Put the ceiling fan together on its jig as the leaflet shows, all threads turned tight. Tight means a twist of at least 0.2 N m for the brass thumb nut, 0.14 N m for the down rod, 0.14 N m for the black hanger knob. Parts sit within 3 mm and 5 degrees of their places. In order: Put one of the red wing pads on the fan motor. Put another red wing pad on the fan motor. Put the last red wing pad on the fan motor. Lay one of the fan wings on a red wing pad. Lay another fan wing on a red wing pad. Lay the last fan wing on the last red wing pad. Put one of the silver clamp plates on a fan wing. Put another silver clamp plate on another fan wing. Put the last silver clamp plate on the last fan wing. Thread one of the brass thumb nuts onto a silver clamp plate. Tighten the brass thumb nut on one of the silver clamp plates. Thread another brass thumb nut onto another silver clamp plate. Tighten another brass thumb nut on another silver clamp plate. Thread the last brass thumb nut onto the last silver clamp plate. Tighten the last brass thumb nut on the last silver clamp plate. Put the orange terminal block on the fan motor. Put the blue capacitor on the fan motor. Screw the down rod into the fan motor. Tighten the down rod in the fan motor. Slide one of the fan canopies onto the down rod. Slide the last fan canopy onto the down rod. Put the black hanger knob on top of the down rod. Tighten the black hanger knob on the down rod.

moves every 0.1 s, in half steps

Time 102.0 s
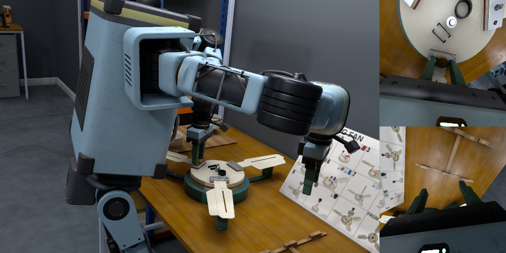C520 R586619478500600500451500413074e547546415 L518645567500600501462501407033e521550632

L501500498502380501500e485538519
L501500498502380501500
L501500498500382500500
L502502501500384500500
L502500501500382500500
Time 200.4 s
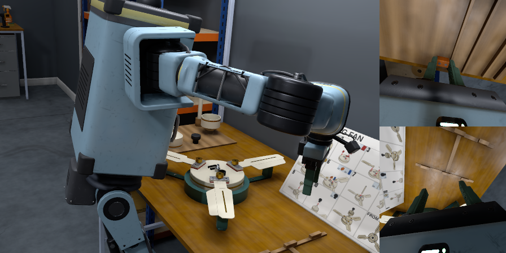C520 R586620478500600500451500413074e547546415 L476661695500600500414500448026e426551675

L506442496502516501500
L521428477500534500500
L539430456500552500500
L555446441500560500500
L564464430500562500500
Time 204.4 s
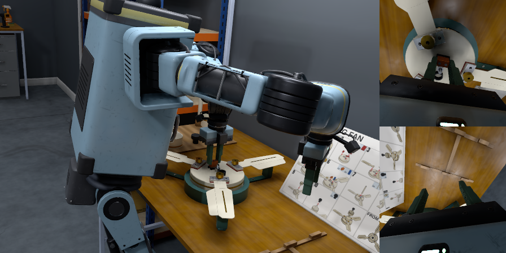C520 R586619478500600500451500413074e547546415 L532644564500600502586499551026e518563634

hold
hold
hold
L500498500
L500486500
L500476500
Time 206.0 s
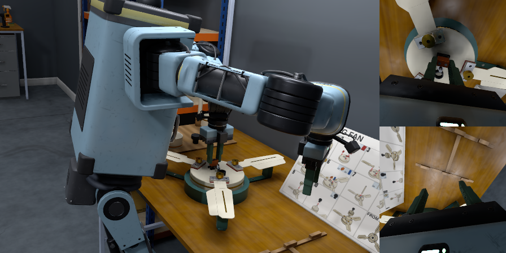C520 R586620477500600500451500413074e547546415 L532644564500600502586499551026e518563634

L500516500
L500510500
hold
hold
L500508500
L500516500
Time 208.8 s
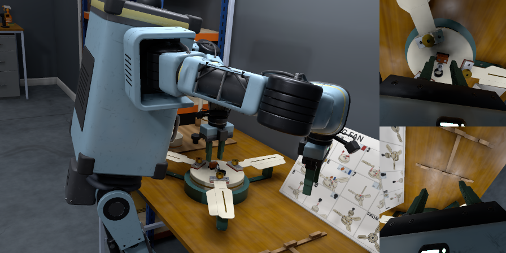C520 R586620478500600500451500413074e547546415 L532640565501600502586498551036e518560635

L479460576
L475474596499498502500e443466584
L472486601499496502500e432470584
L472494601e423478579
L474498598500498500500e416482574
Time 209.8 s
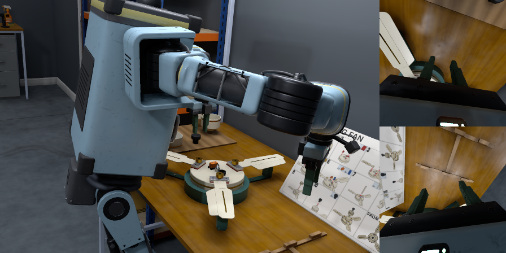C520 R586620477500600500451500413074e547546415 L518633612500600501584499555036e480549671

L463502593e397486535
L456502594500498500500
L450502592500498500500
L444504587502496501500
L435504581502496501500
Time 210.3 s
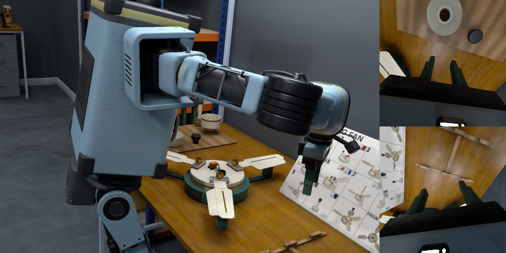C520 R586620478500600500451500413074e547546415 L505634637500600500582500557036e448547678

L428502573
L423500564500498500497
L426500548500496500497
L432502535
L438504527502498501500
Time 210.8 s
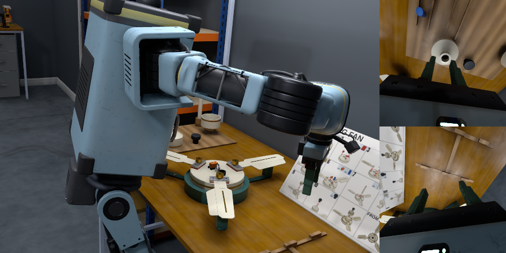C520 R586620478500600500451500413074e547546415 L485634652500600500581500559033e417549672

L435506523
L421512524500498500500
L411522524
L415542514500498500500
L428558505500496500500
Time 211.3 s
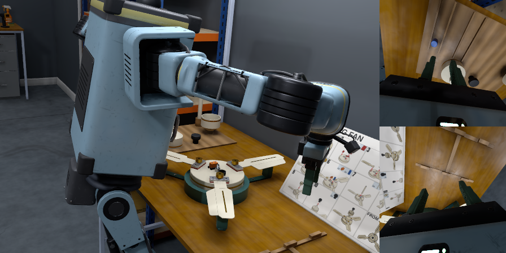C520 R586619477500600500451500413074e547546415 L463640657500600500580500560033e396547661

L456562496e506484505
L480554487e535488524
L494532489e530492522
L500510496
hold
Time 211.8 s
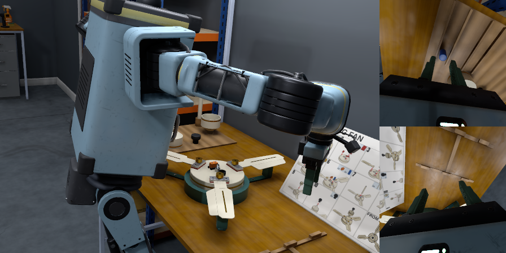C520 R587619478500600500451500413074e547545415 L457651656500600500579499561033e399545663

hold
L498514504499498502500
L498528505e529502518
L498532504e536496523
L500528500
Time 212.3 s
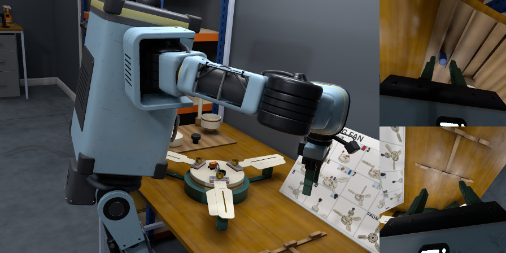C520 R586620478500600500451500413074e547546415 L456656657499600500578501562033e404545667

L500524500
L499522497
L500514500
hold
hold
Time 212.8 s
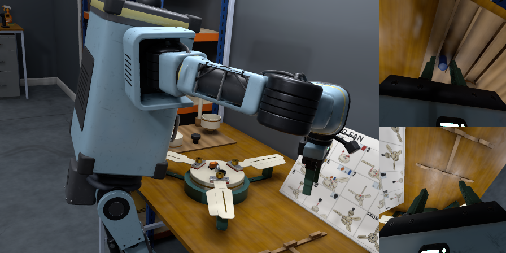C520 R586620478500600500451500413074e547546415 L456660657500600500579500562033e409546669

L500500500500500500480
hold
hold
L500500500
hold
hold
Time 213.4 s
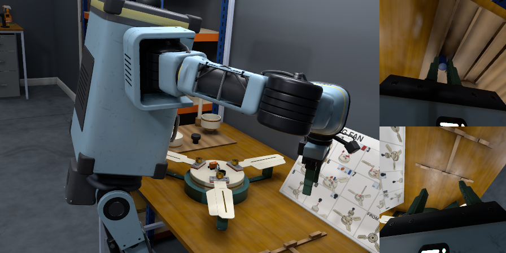C520 R586620478500600500451500413074e547546415 L456660656500600500579500562018e409546669

L500472500
L500440500
L500416500
L504404500500502500500
L520404494
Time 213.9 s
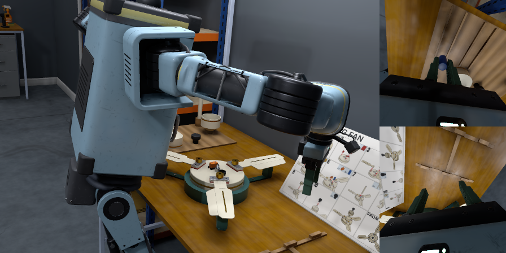C520 R586620477500600500451500413074e547546415 L457641656500600500579500562018e397540662

L541414486
L567440477500502500500
L587470471500504500500
L600488468
L600498468500502500500
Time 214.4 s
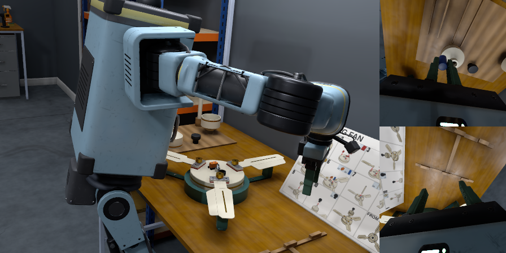C520 R586620478500600500451500413074e547546415 L479630649500600500580500560018e408543669

L599502465500502500500
L598502463500502500500
L595500455
L589500448498502499500e616524515
L583500436498504499500e619518507
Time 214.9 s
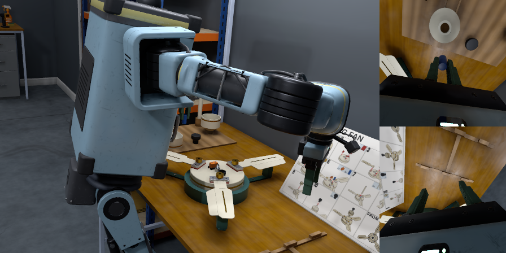C520 R586620478500600500451500413074e547546415 L505630637500600500581501559018e440552677

L577500429
L568502421500502500500
L561500418501502498500
L551502411501504498500
L546502407498504499500
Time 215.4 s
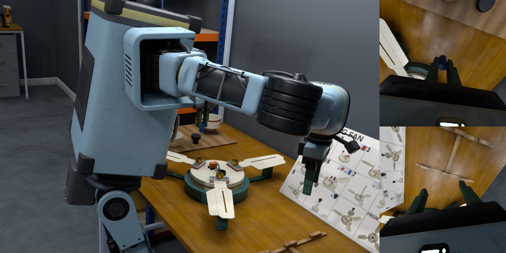C520 R586620478500600500451500413074e547546415 L522630614500600500583500556018e471558673

L539500403e599518454
L533500401500502500500e596514447
L528500399e592518440
L523502399498502499500e585520437
L522502398498504499500
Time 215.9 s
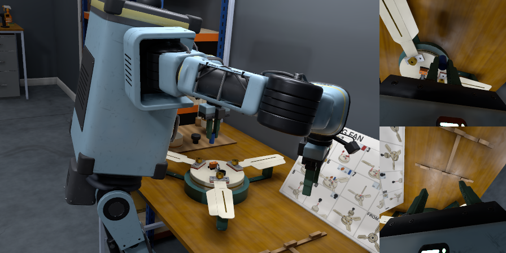C520 R586620477500600500451500413074e547546415 L530631587500600500584500554018e497564658

L523498399
L523498399500502500500
L523502399500502500500
L521512400
L519524408498504499500
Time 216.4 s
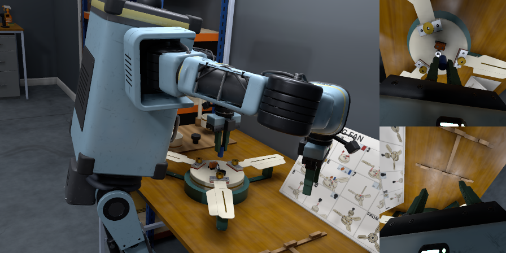C520 R586620477500600500451500413074e547546415 L537632559500600501585500552018e516569635

L512538438
L506544468
L502530490e501510487
hold
hold
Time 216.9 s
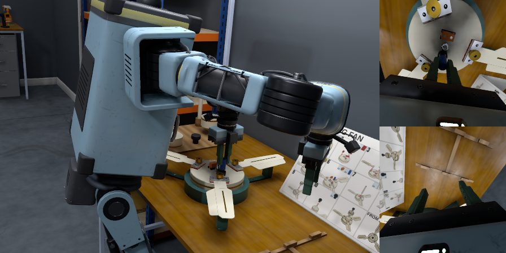C520 R586619478500600500451500413074e547546415 L538639553500600500586500551018e518573626

hold
L500506500502500501500
L500510500
L498512499
L500514500
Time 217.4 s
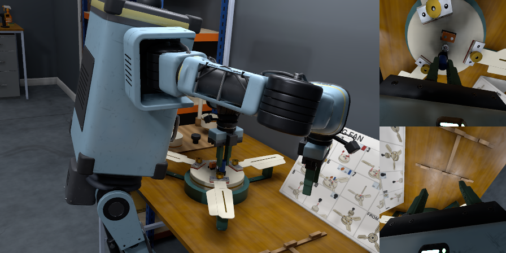C520 R586620478500600500451500413074e547546415 L538641553500600501586500551018e518574626

L500518500
L500518500
L500512500
hold
hold
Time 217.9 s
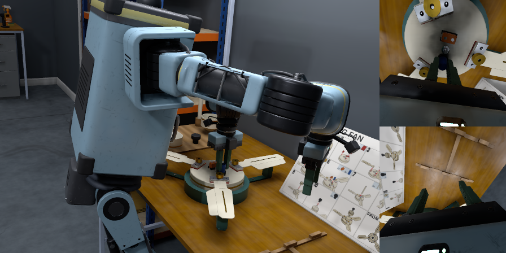C520 R586620478500600500451500413074e547546415 L538644553500600501586499551018e518576625

L500502500500500500510
hold
hold
hold
L500484500
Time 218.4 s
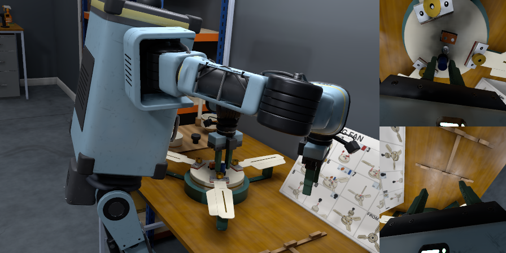C520 R586620478500600500451500413074e547546415 L538644553500600501586500551028e518576625

L500458500
L498446523500494500500
L496452564502484501500
L492466593502476501500
L490472605500474500500e450472592
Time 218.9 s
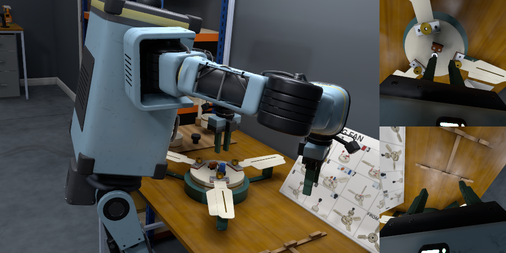C520 R586620478500600500451500413074e547546415 L537632567500600501578499562028e514570637

L490476605500474500500e442472590
L491478603500474500500e436474583
L490480605499474502503
L490480605501474503500
L490482605502476501500
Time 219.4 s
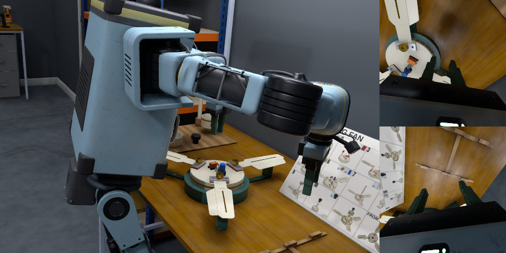C520 R586620478500600500451500413074e547546415 L534626596499600501561500579031e496563659

L492482606500476500500
L490482605500474500500
L490482605502474501500e424472543
L490482605502474501500e425470536
L492482606502476501500
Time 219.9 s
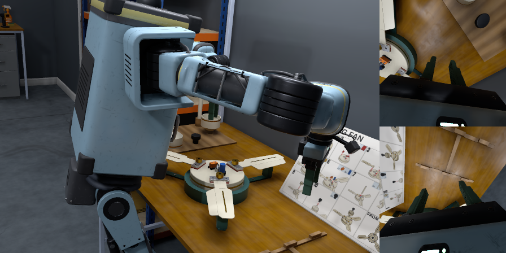C520 R586620478500600500451500413074e547546415 L531621625500600500540500592031e474556672

L492480606500476500500
L490482605500474500500
L490482605502474501500
L492482606502474501500
L492482606500474500500
